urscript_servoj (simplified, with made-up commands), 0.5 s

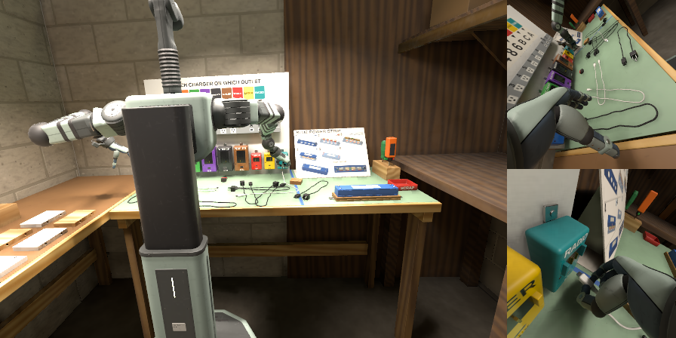R joints 88 34 60 59 60 25 38, 620 -412 59, 41 7 -91, -1 -100 -8, 1, tips 18 29 90, 16 47 91, 5 37 53, -8 36 47. L joints 140 103 52 112 79 -24 -137, 334 381 174, 0 -1 -100, -43 90 -1, 81, tips 13 10 103, 18 -89 104, 3 -90 105, -11 -90 102. Torso joints 828. Base. Camera -860 -318 447, 97 5 -25, 4 -100 -5
right: servoj([1.5386, 0.6013, 1.0414, 1.0291, 1.0489, 0.4342, 0.6649])
right: rq_move(252)
right: set_thumb([0.018, 0.029, 0.090])
right: set_index([0.016, 0.047, 0.091])
right: set_middle([0.005, 0.037, 0.053])
right: set_ring([-0.008, 0.036, 0.047])
left: servoj([2.4419, 1.8005, 0.9051, 1.9631, 1.3822, -0.4131, -2.3926])
left: rq_move(0)
left: set_thumb([0.013, 0.010, 0.103])
left: set_index([0.018, -0.089, 0.104])
left: set_middle([0.003, -0.090, 0.105])
left: set_ring([-0.011, -0.090, 0.102])
set_torso([0.828])
set_base([0.000, 0.000, 0.0000])

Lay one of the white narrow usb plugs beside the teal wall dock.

right: servoj([1.5548, 0.6209, 1.0044, 0.9996, 0.9438, 0.3257, 0.4642])
right: rq_move(255)
right: set_thumb([0.020, 0.052, 0.075])
right: set_index([0.021, 0.027, 0.076])
right: set_ring([-0.008, 0.036, 0.046])
set_base([0.000, 0.000, 0.0001])
